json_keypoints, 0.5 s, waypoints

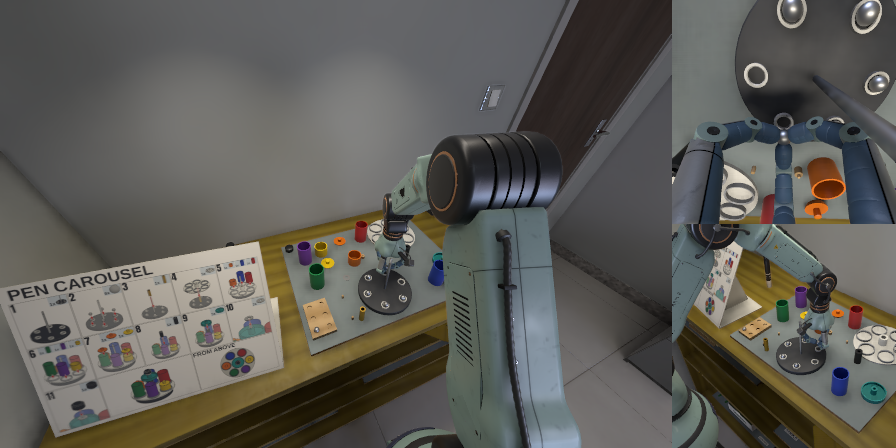R 454 -170 55, 0 0 -100, 46 89 0, 10, tips 0 -13 132, 11 7 132, -11 6 132. Base. Camera 51 178 649, 72 -30 -62, -38 -93 0
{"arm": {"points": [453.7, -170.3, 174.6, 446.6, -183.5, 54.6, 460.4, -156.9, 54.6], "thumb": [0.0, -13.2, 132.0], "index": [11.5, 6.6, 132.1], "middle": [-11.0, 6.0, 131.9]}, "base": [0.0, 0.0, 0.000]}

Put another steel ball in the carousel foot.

{"arm": {"points": [453.6, -170.2, 163.6, 448.8, -179.1, 43.7, 458.1, -161.4, 43.6], "thumb": [0.0, -4.8, 126.5], "index": [-1.1, -0.6, 123.0], "middle": [0.4, -0.2, 123.4]}, "base": [-0.1, 0.0, 0.000]}
